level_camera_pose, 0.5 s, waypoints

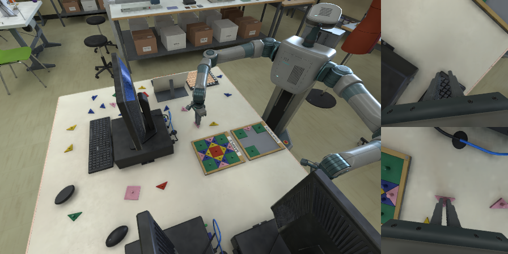R 55 937 840, 0 100 0, -48 0 88, 11. L 565 869 330, 0 100 0, 43 0 90, 26. Base. Camera 959, 0 76 65, 100 0 0
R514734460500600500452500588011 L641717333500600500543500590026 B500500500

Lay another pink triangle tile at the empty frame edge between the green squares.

R526720453500600500455500589007
